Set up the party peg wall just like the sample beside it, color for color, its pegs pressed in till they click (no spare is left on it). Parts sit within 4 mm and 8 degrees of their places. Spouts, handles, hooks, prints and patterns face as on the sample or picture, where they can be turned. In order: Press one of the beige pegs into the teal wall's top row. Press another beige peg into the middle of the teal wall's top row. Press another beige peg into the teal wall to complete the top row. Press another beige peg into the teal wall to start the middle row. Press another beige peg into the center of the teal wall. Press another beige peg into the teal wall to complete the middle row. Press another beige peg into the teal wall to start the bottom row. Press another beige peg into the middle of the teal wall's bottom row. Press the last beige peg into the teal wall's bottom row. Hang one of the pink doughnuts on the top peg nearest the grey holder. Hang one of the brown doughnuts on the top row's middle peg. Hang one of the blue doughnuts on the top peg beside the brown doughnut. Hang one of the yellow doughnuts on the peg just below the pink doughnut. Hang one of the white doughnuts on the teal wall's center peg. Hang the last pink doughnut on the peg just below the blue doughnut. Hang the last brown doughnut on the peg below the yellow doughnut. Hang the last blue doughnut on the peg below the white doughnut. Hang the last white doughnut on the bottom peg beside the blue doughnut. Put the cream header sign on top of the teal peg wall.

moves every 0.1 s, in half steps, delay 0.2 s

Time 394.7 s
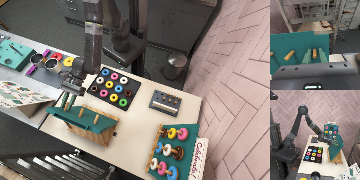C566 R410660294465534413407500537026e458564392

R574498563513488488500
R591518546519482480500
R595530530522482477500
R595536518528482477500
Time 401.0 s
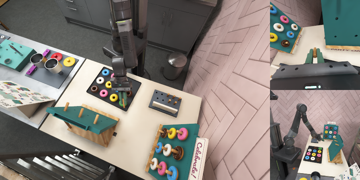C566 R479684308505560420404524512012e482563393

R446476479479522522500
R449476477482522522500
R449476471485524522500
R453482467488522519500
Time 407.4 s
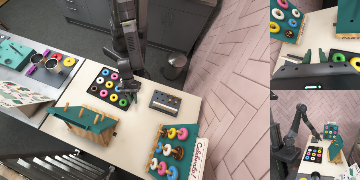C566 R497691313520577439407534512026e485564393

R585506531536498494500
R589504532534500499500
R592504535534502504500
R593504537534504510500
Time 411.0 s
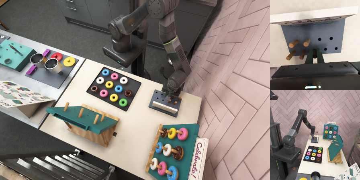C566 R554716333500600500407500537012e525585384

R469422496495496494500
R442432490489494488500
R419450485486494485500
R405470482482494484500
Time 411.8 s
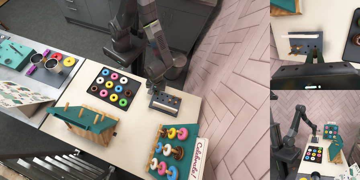C566 R529697329517597482407521529012e502568393

R395490474468498497500
R393488476466500501500
R392486474464502506500
R393482476464504508500
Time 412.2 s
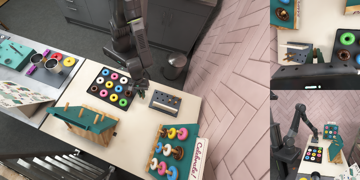C566 R505695323522590461407531521012e490564395

R395482477465506513500
R398480480465506515500
R400478480467508517500
R403476480467510517500
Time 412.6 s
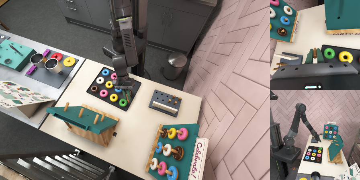C566 R483691318514577438406529515012e482562395

R410474482469514520500
R416470482471516521500
R423468481474516522500
R424468480476518522500
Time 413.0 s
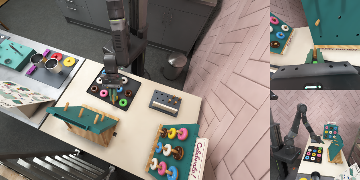C566 R462685314498561421403519518012e476563393

R427468477478520523500
R430470474479520522500
R438478468482520519500
R448486464487516515500
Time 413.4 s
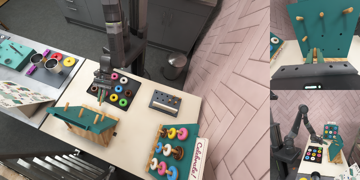C566 R445678309477544413404506528012e472564390

R466496469493508510500
R484502479
R496502490
hold
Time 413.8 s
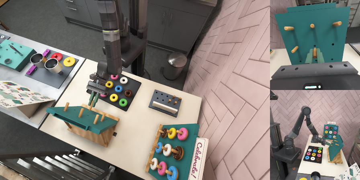C566 R435676302465534413407500537012e470568383

R500500503
hold
hold
hold
hold
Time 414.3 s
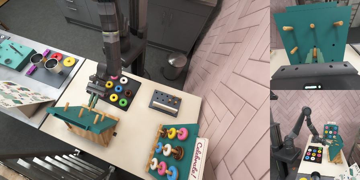C566 R435677301465534413407500537012e470569382

hold
R503498503
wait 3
R493504490
R490508477
R490510477
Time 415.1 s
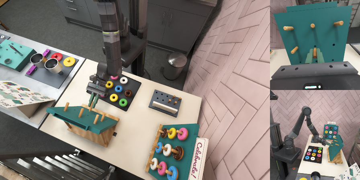C566 R436677301465534413407500537012e470569382

R491506484499502501500
R493502490
R496502493
hold
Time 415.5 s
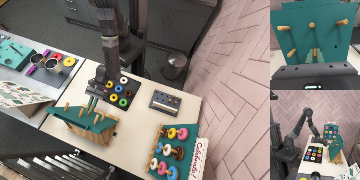C566 R433679296465534413407500537012e469571378

R499500499
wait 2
R496502493
R494506484
R490508480
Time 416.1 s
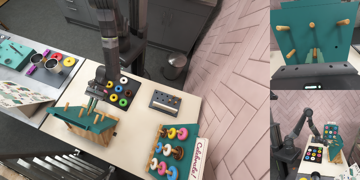C566 R433679295464534413407499538012e469572377

R490508480
R491508478
hold
R497500497
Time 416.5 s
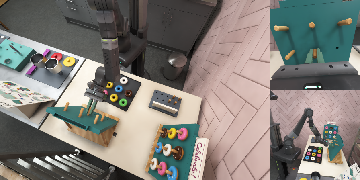C566 R432680293465534413407500537012e468573375

R500498506
R501496507
hold
hold
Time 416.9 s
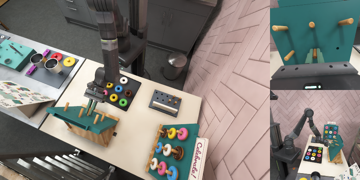C566 R432680293465534413407500537012e468573375

R500496506500500500514
hold
hold
hold
hold
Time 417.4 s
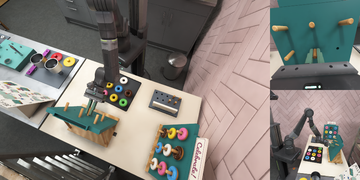C566 R432680293465534413407500537017e468573375

R500500503
R506494519
R518482546
R536480562503494494500
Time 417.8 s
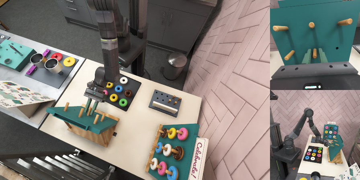C566 R432680294465534413407499537026e468573376

R555492560509486486500
R567508544515482481500
R571518527518480478500
R573522517521478478500
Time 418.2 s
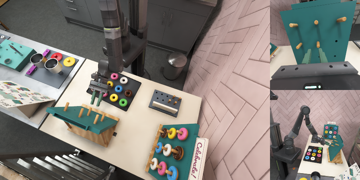C566 R442678305473541413405504531026e471567385

R573522512524480478500
R576522512525482477500
R582520512526484478500
R587518509529486481500
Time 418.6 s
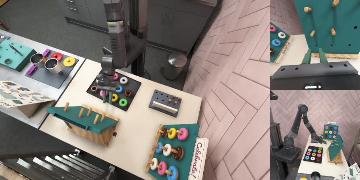C566 R459683309494557418403517518026e474564391

R590516510530488483500
R594516511532490482500
R599514513533494483500
R603510514535494487500
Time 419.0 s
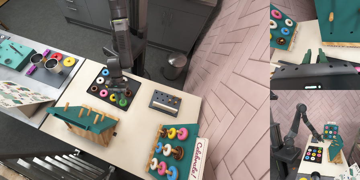C566 R478687311511574433405527514026e478562394

R607508516536494492500
R608508515534498493500
R607508516533500497500
R605506517532500503500
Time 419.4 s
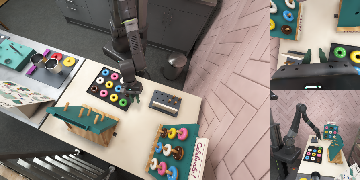C566 R501690313520587456407531519026e485563394

R603506517529502506500
R600508520527504508500
R600508520526506511500
R600512523525506512500
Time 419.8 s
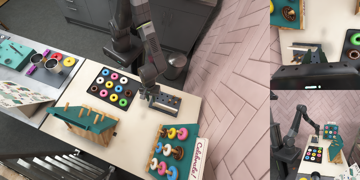C566 R524692316516596477406522527026e496567391

R597518523522506515500
R587526521518506514500
R570534517515506511500
R545534513510504507500
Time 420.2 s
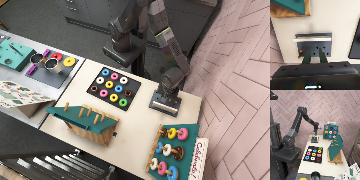C566 R547695321505600494406506534026e511575387

R518530508
R500518503
R497508500
hold
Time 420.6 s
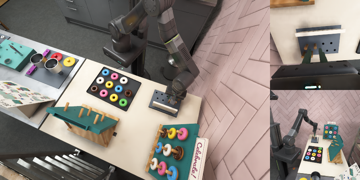C566 R555703323499600500407500537026e521582384

hold
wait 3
R497498500
R494498500
hold
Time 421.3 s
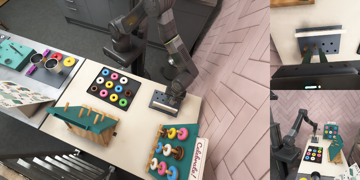C566 R555703322500600500407500537026e521583383

R499498501
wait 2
R499526501
R499552501501502499500
R499556501
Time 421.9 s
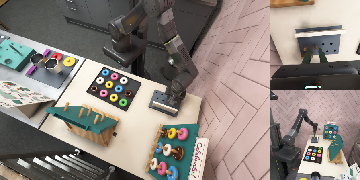C566 R555703322500600500407500537026e521583383

R497546500500500500474
R497530500
R500514500
R499504501
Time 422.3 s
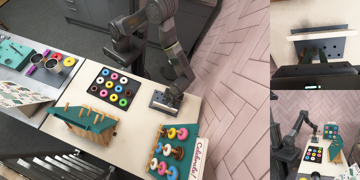C566 R554714322500600501407500538026e524588379

hold
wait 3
R499470501
R496436501
R474416502494498497500
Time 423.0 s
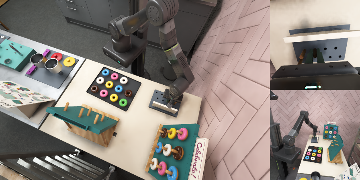C566 R554716322500600500407500537012e525589378

R450416502492496494500
R428428501488496492500
R412446499483496491500
R404460496482494489500
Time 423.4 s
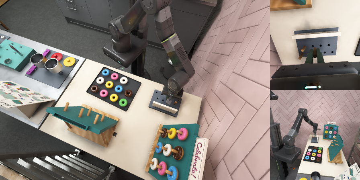C566 R549700322503600497407504536012e516579385

R398470493481494491500
R396480493480494493500
R396484493479496495500
R394488491476498495500
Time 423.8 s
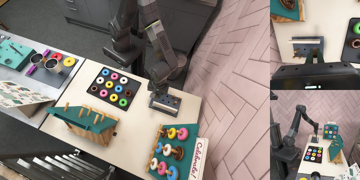C566 R529690321511598484406515531012e500567393

R394488491475498496500
R393488493475498499500
R391490494472500502500
R390490492471502504500
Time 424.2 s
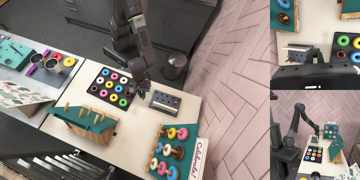C566 R505687320516593467406524524012e488562398

R388488494471504507500
R388488497468504510500
R388486497468506513500
R385484496468508516500
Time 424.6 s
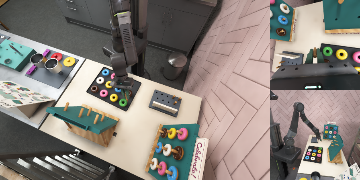C566 R481685318513584448406527520012e478560401

R384484498467510517500
R388484497468512518500
R395484498471514521500
R402482497474516522500
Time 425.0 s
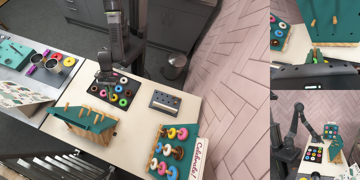C566 R457682318501570428404521519012e471559401

R407480496474516522500
R411482492474518522500
R416484488476518522500
R425490477481516520500
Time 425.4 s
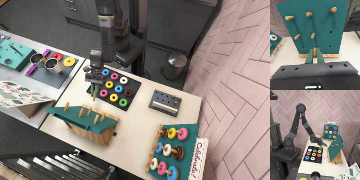C566 R435678317483552416404510526012e465561396

R438496470484514515500
R462504473491508508500
R483506478
R495502488
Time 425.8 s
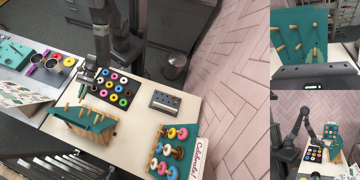C566 R418676313466536413407501536012e459567386

hold
hold
hold
hold
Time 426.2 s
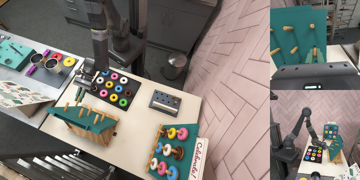C566 R416677310465534413407500537012e457569383

R503500503
hold
R503498503
hold
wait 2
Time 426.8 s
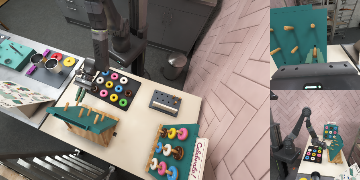C566 R416677310465534413407500537012e458569383

R495504488
R491510476
R491510476
R494506484
R493502490
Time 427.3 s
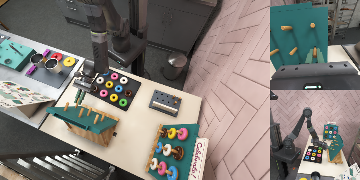C566 R415678306465534413407500537012e457570381

R496502493
hold
hold
R496502493
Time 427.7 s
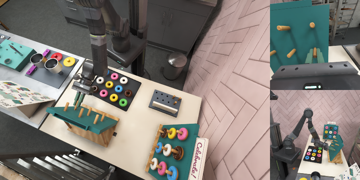C566 R414679304465534413407500537012e456572379

R494506484
R491508478
R491508478
R491508478
hold
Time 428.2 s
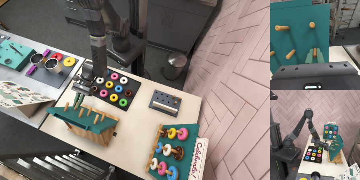C566 R413680302465534413407500537012e456573377

R499502496
R501498504
R503498506
hold
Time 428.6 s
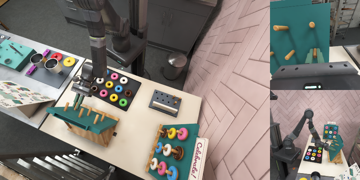C566 R413680301465534413407500537012e455573377

hold
R501498504500500500514
hold
hold
hold
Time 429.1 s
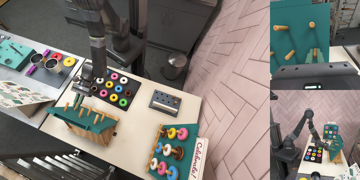C566 R413680301465534413407500537012e456573377

R501496504
hold
R506492519
R518482549
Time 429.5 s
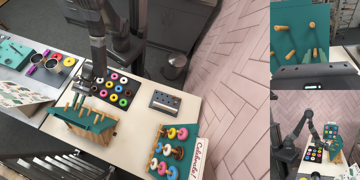C566 R413680302465534413407500537026e456573377

R541480563503496494500
R570490558512490486500
R587504542518484481500
R591512525522482477500
